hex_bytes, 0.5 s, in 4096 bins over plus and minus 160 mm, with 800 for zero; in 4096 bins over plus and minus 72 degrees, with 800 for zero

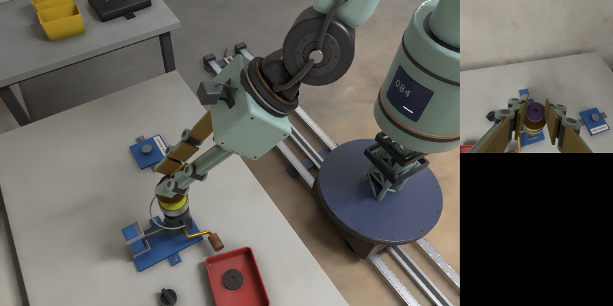R -107 555 366, -65 76 -9, -13 0 99, 34. Camera 1582, 0 80 60, 100 0 0

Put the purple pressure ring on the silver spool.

793803879800800800DC4
